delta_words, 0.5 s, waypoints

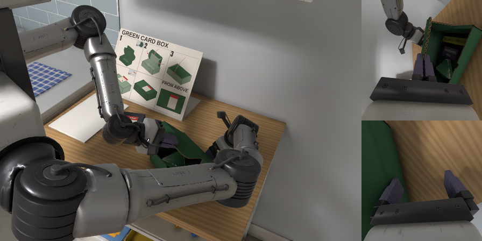R 195 775 825, -25 90 36, 82 0 57, 94. L 17 641 714, 90 38 21, -33 91 -23, 2. Base. Camera 838, 4 62 79, 100 -7 0

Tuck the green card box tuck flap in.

R left 1 near 1 tipaway 0 open 1 L right 1 down 8 tipaway 7 tipright 10 close 2
